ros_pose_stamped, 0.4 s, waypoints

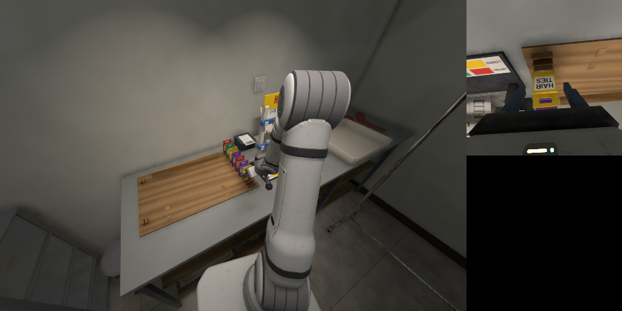R 524 -100 97, 56 12 -82, -21 98 0, 78. Base. Head -14 41. Camera 5 129 715, 73 -18 -66, -24 -97 0
pose: {position: {x: 0.5241, y: -0.1000, z: 0.0969}, orientation: {x: -0.100, y: 0.948, z: 0.032, w: 0.299}}
gripper: {position: 0.0778}
base: {forward: 0.0000, left: 0.0000, turn_left: 0.000}
head: {pan: -0.247, tilt: 0.721}

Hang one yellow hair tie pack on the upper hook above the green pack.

pose: {position: {x: 0.5467, y: -0.0945, z: 0.0629}, orientation: {x: -0.100, y: 0.948, z: 0.032, w: 0.299}}
gripper: {position: 0.0678}
base: {forward: 0.0002, left: 0.0000, turn_left: 0.000}
head: {pan: -0.248, tilt: 0.721}
